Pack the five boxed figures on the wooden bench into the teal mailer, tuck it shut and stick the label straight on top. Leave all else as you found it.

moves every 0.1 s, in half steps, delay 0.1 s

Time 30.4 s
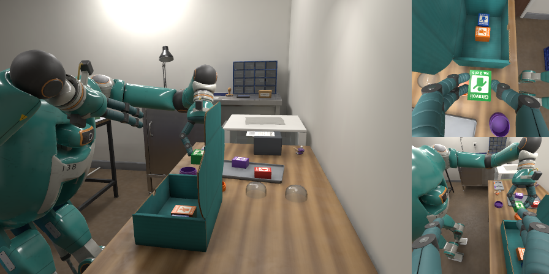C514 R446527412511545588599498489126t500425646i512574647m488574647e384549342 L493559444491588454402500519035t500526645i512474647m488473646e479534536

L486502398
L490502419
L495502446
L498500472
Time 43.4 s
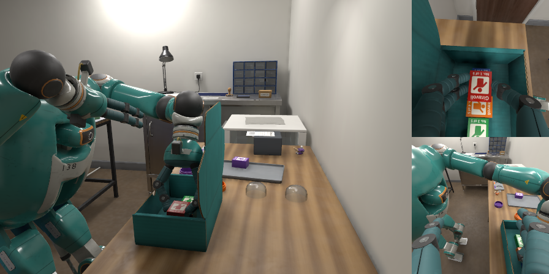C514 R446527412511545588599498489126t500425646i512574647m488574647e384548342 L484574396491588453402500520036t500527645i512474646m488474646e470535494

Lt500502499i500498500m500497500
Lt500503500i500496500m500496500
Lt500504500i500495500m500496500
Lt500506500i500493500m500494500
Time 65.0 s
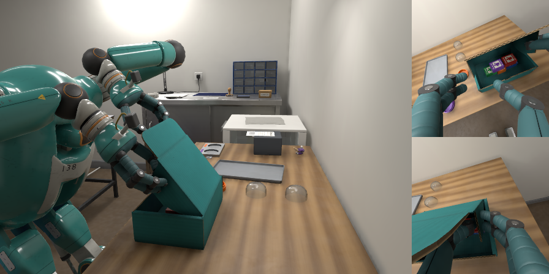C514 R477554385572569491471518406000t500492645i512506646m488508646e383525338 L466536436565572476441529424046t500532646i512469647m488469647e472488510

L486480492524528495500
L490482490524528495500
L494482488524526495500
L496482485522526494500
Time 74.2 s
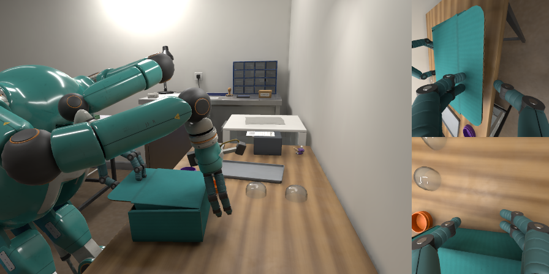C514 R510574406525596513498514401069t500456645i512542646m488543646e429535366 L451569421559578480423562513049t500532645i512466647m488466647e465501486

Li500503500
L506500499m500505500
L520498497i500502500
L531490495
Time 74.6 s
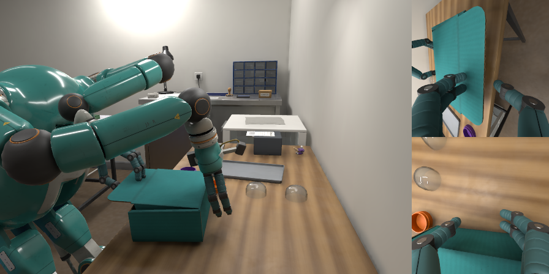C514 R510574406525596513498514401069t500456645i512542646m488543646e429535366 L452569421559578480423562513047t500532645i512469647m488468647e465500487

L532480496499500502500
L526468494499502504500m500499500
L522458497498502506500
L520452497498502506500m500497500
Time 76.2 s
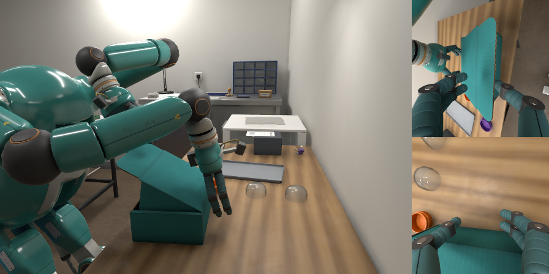C514 R510574406525596513498514401069t500456645i512542646m488543646e429535366 L461545420550583476417554513046t500532645i512469647m488469647e468489499

R485500517500496500500 L464516508500496503500
R484500518500494500500 L457522508500494503500
R487500515500494500500 L462526507
R492502511 L472530504500498500500
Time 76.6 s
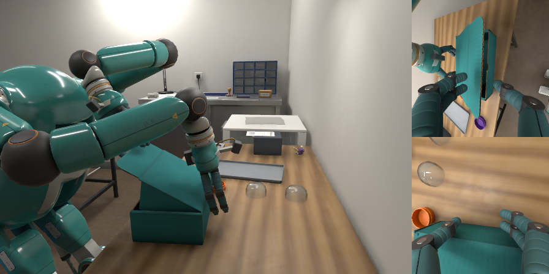C514 R507574409525596514501514401069t500456645i512542646m488543646e429535366 L453548421550584478416553511046t500532645i512469647m488469647e466490495

L480536503
R499500502 L484544501
L484552501
L484554501
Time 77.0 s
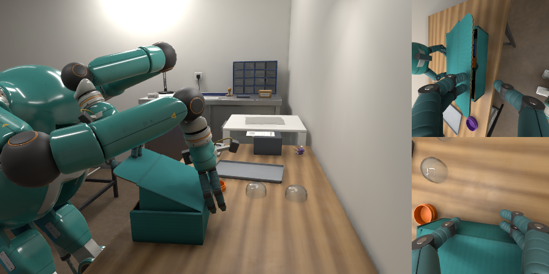C514 R506574410525596514502514401069t500456645i512542646m488543646e429535366 L449557422550584478416553510046t500532645i512469647m488468647e466495491

L486556502m500501500
L492554501
L497554500499500502500
L504548501498500506500m500502500
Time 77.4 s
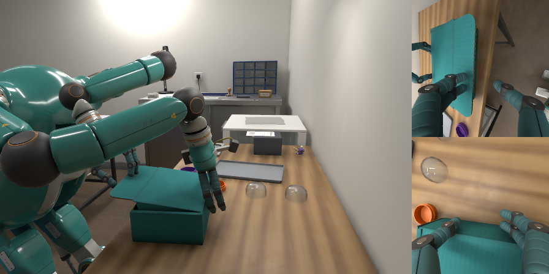C514 R506574410525596514502514401069t500456645i512542646m488543646e429535366 L446569422550584478416553510047t500532645i512469647m488468647e466501488

L513540499497502510500
L521530498497502510500
L526524499497502510500
L518514499497502508500
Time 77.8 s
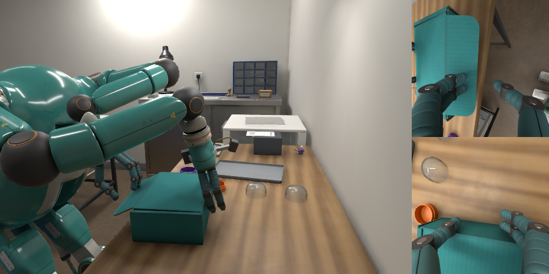C514 R506574410525596514502514401069t500456645i512542646m488543646e429535366 L449576422545586476413548510046t500532645i512469647m488470646e470506492

L508506499
L493494500499500504500m500498502
Rt500499500 L482478501501500506500
L479462502498502506500m500498502
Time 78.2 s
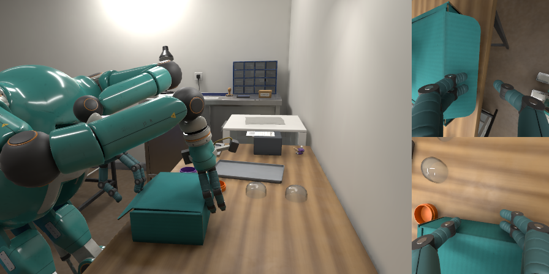C514 R506574410525596514502514401069t500456645i512542646m488543646e429535366 L448575422542587475412546510046t500532645i512469647m488470646e470505493

L479450502497502508500
L476448502497502508500
L472452504497502508500m500501499
L469462505499502509500e495474504
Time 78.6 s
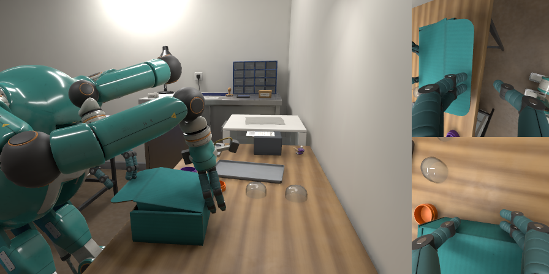C514 R506574410525596514502514401070t500456645i512542646m488543646e429535366 L443565422537589472410541511047t500532645i512469647m488468648e470500495

L472474502499502509500
L482486501
L492494501
hold
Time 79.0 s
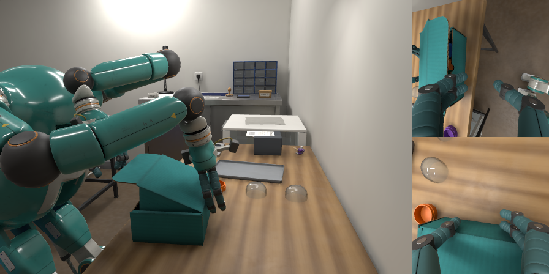C514 R506574410525596514502514401070t500456645i512542646m488543646e429535366 L438560423533590471408537511046t500532645i512469647m488469647e469497495

hold
hold
L518496503499502502500
L534494505498504503500
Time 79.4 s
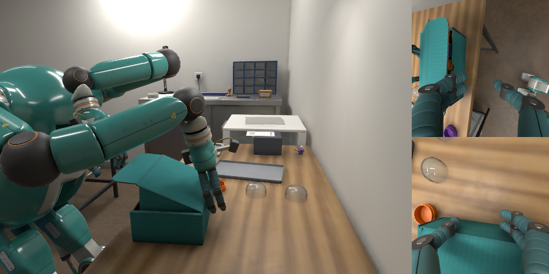C514 R506574410525596514502514401070t500456645i512542646m488543646e429535366 L439560423532590471408537512046t500532645i512469647m488469647e470497496

L538500503
L533508499
L535518496501498498500
L544528495502498494500m500493501
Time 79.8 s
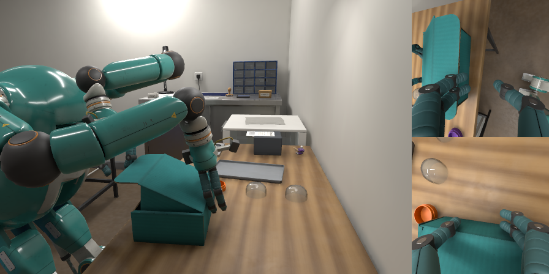C514 R507574410525596514501514401070t500456646i512542646m488543646e429535366 L446561423531590470408536512041t500532645i512471646m488477645e472499501

L549532494503498492500i500498500m500490502
L552530493503498492500i500497500m500488502
L553522492501498491500i500497500m500487502
L552514493503498490500m500488501
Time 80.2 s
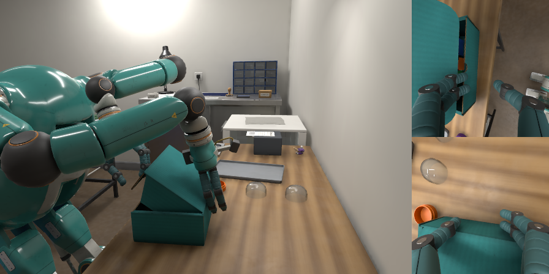C514 R507574410525596514501514401070t500456646i512542646m488543646e429535366 L456567422537589472410541512045t500532645i512469646m488472646e473503501

L549510494503498492500i500500501m500489501
L544510495502498494500
L528506498i500501500
L508502499
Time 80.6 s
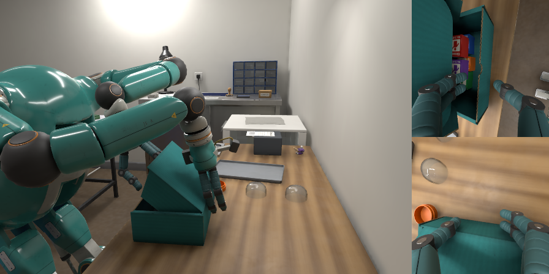C514 R507574410525596514501514401070t500456646i512542646m488543646e429535366 L464568421542587474412546512048t500532645i512469647m488465647e474504502

L486496502m500497500
L468490504m500498500
L456486505500500503500m500499500
L452482505m500501500
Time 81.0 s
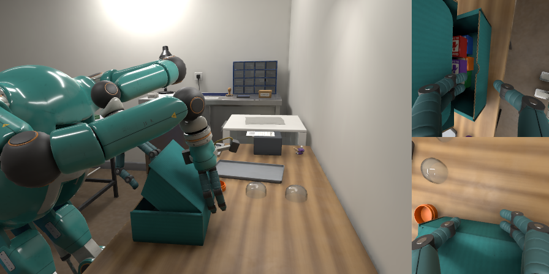C514 R507574410525596514502514401070t500456646i512542646m488543646e429535366 L458566422541587474411545512048t500532645i512469647m488464647e473502500

L454478506
L456476505m500502500
L465478504m500502500
L473482503m500503500
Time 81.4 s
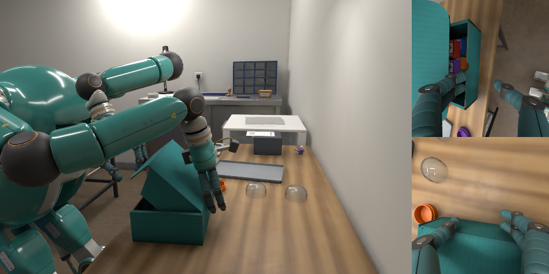C514 R506574410525596514502514401070t500456645i512542646m488543646e429535366 L449561423541587474411545512047t500532645i512469647m488466647e470499497

L484488501m500503500
L492496501
hold
L500500500
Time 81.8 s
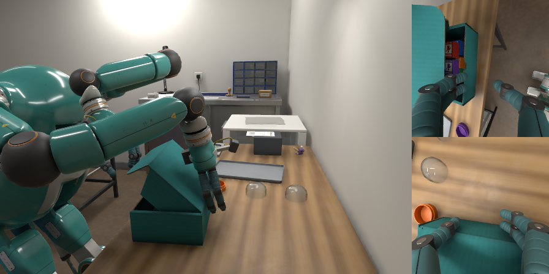C514 R506574410525596514502514401070t500456645i512542646m488543646e429535366 L447560423541588474411545512046t500532645i512469647m488468647e470497496

hold
L500500500499500502500
Rt500501500
hold
L501496498
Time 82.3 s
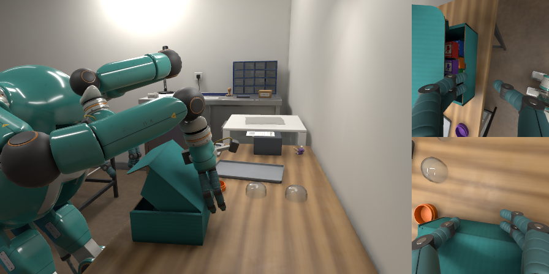C514 R506574410525596514502514401070t500456645i512542646m488543646e429535366 L447560423540588473411544511046t500532645i512469647m488468647e470498497

L504476498502500497500
L508456496502500494500
L525446493502498494500
L545448493502498494500
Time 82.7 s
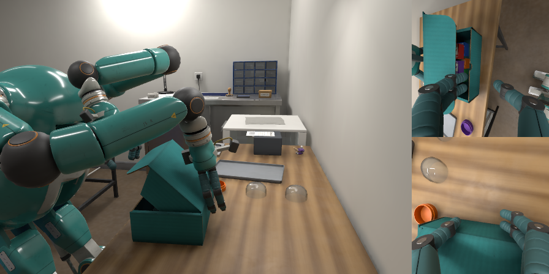C514 R506574410525596514502514401070t500456645i512542646m488543646e429535366 L450552422543587475412547512046t500532645i512469647m488469647e469493497

L561452490502498494500
L571458490501498491500
L573468492501498491500
L568482492e504492518
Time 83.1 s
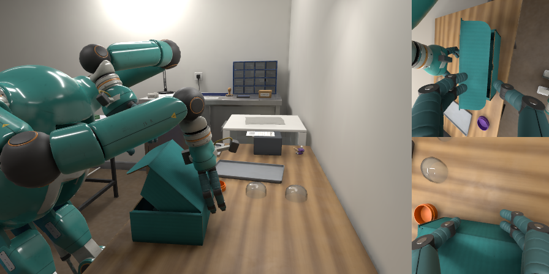C514 R506574410525596514502514401070t500456645i512542646m488543646e429535366 L464543420548585477415551511046t500532645i512469647m488469647e469490501

L546506494
Rt500499500 L527528497499500502500
L514540498
L514540498498502503500
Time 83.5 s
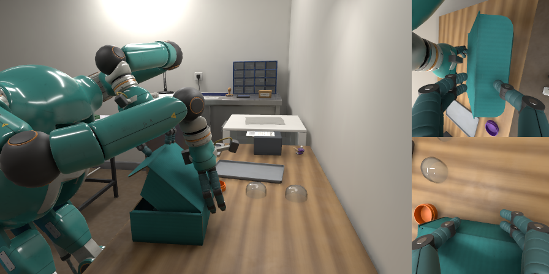C514 R506574410525596514502514401070t500456645i512542646m488543646e429535366 L472547419547585477415551511046t500532645i512469647m488469647e471492503

L517538497498502506500
L521534498498502506500
L521530498498502506500
L520530500
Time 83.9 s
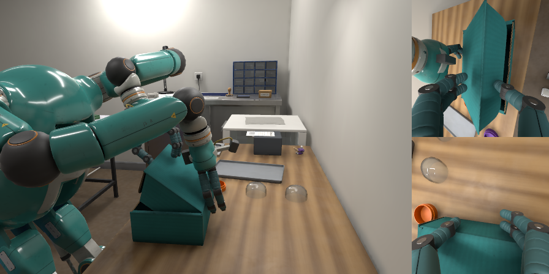C514 R506574410525596514502514401070t500456645i512542646m488543646e429535366 L475554419543587475412546512047t500533645i512469647m488469647e473498505

L517528500498500503500
L513530499498500503500
L503528500498500503500t500497500
L494526501499500504500
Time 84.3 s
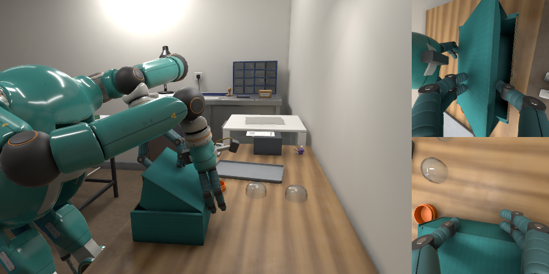C514 R507574410525596514502514401070t500456645i512542646m488543646e429535366 L477560419540588473411544511048t500534645i512469647m488468647e475502506

L489520502496502512500
L488516503493504520500t500496500
L492514504492504529500i500502499m500504499
Rt500501500 L493512502492504534500t500493499i500505499m500507499
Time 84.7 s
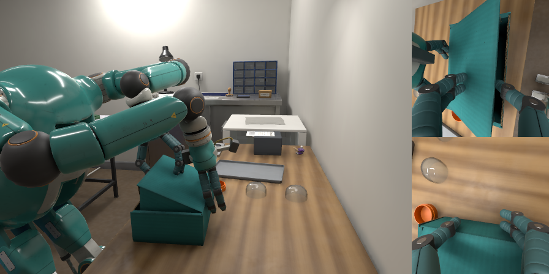C514 R506574410525596514502514401070t500456645i512542646m488543646e429535366 L474564419527591469406532512050t500534646i512470646m488464647e477506510

Rt500501500 L494516501497502538500
Rt500499500 L496520499502502538500
Rt500499500 L496522499502500534500t500492498m500511499
L496524499503500530500t500490498i500501500m500513499
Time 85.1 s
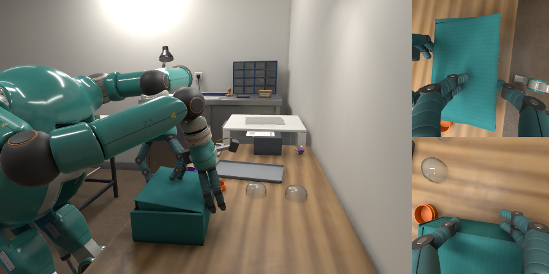C514 R506574410525596514502514401070t500456646i512542646m488543646e429535366 L473566419505595469401509513051t500535646i512474646m488462646e478512512

L498518499m500512499
L496508499501500508500t500503501i500495501m500502501
hold
hold
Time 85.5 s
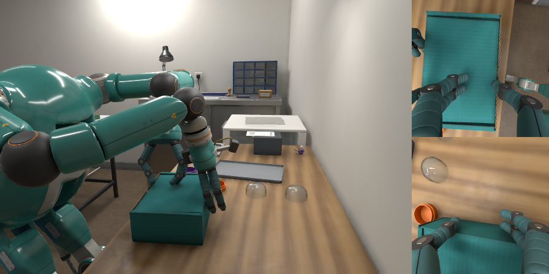C514 R506574410525596514502514401070t500456646i512542646m488543646e429535366 L473567419498595470401502513044t500531645i512471646m488468646e478514512

R506478495t500504500i500496500m500496500 L494488501t500501500i500499500m500503501
R513454489t500505500i500495500m500495500 L495466504m500504501
R513436485t500505500i500495500m500495500 L504448515498500499500t500499500m500503500
R509430474498500499500t500505500i500495500m500495500 L511450535500500493500m500501500
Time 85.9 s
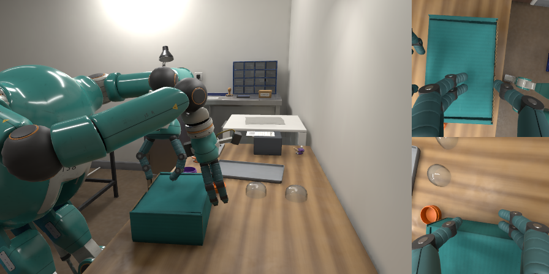C514 R508565408525596514502514401062t500460646i512538646m488539647e430531366 L473561421498595470401502513044t500532646i512470646m488471647e478511513

R499432450494498495500t500505500i500495500m500495500 L526472563502498487500
R485440425490498493500t500505500i500495500m500495500e468462462 L537490584502498484500m500499500
R467456414490498490500t500505500i500495500m500495500e447474444 L543500593503498482500
R451470412491498489500t500505500i500495500m500495500e433484436 L543502593504498481500
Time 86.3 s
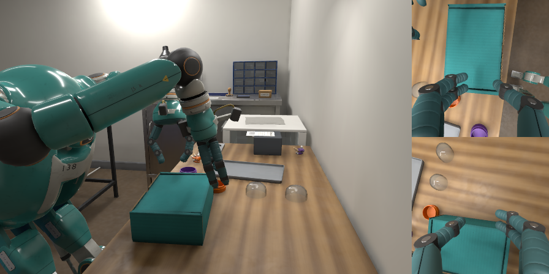C514 R505552393530595509504508400051t500466646i512533646m488533647e424523359 L481557438510595471402514511044t500531646i512470646m488470647e479506529

R438488412491500491500t500505500i500495500m500495500e420494434 L542504592506498482500
R435496420491500491500t500505500i500495500m500495500e413494439 L542502592504498481500
R446502441492498494500t500505500i500495500m500495500 L543502593504498481500
R464502461495498496500t500505500i500495500m500495500 L543502593504498481500
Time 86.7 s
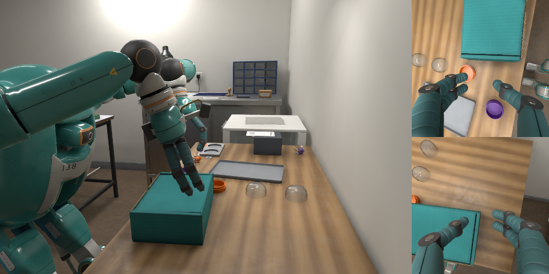C514 R492550376537593503505501400039t500472646i512527646m488528647e406522346 L491558458524593473405528510044t500531646i512470646m488470647e477505549

R481502479t500505500i500495500m500495500 L543504593504498481500
R493500490498500499500t500505500i500495500m500495500 L544502592504498481500
Rt500505500i500495500m500495500 L543502591504496481500e464490580
R498502499t500505500i500495500m500495500 L542502592504496481500
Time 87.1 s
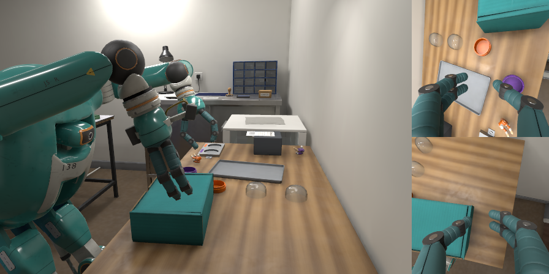C514 R489550374538593502505500400027t500478646i512521646m488522647e403522344 L501558479539589476410542509044t500531646i512470646m488470647e470504567

Rt500505500i500495500m500495500 L543502593504498481500
R500498500t500505500i500495500m500495500 L544500592504498481500
Rt500505500i500495500m500495500 L543502593504498481500
Rt500505500i500495500m500495500 L542502592504498481500
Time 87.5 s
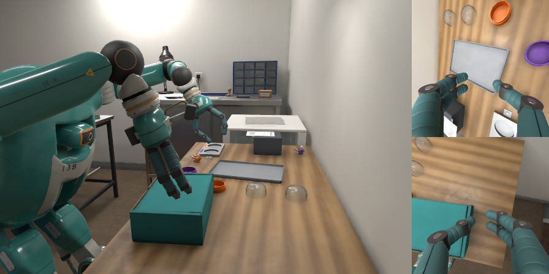C514 R489550373538593502505500400015t500484646i512516647m488516647e402522344 L511558499552583479417554510044t500531646i512470646m488470647e459504583

Rt500505500i500495500m500495500 L543502593503498480500
Rt500505500i500495500m500495500 L543502593501498481500
Rt500505500i500495500m500495500 L543502593503496482500
Rt500505500i500495500m500495500 L544502592504496481500
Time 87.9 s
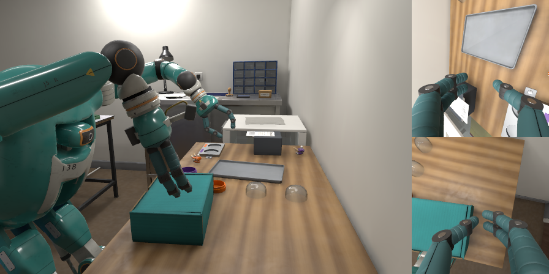C514 R489550373537593502505500400003t500490646i512510647m488510647e402522344 L521559520563575482425565509044t500531646i512470646m488470647e447503595

Rt500505500i500495500m500495500 L544504592504498481500
Rt500501500i500499500m500499500 L543504593503498480500
Rt500512494i500491496m500491496 L543502593503498480500
Rt500522487i500482491m500482491 L541502587503498482500
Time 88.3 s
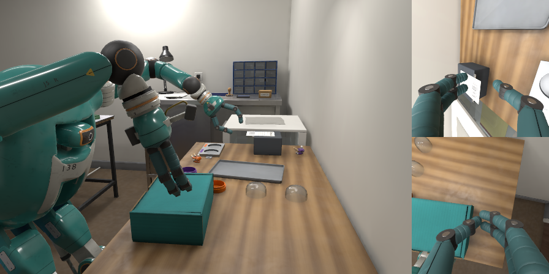C514 R489550373537593502505500400000t500495645i512505646m488506646e402522344 L531559541574565484436576510044t500531646i512470646m488470647e436501601

Rt500528481i500477487m500477487 L532502568503498485500
Rt500520487i500483491m500483491 L521502545503498490500
Rt500513492i500489494m500489494 L509500524
Rt500505497i500495498m500495498 L505500511
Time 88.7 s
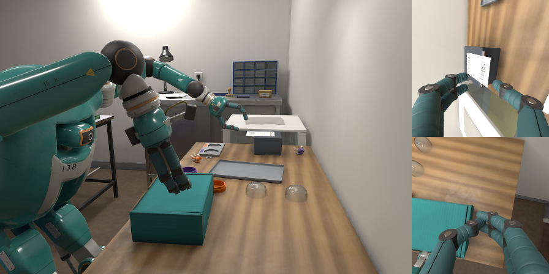C514 R489550373537593502505500400000t500501642i512502645m488502645e402522344 L536559552579559486442580510044t500531646i512470646m488470647e433500602

Rt500499500i500499500m500499500
Rt500496501i500503501m500503501
hold
hold
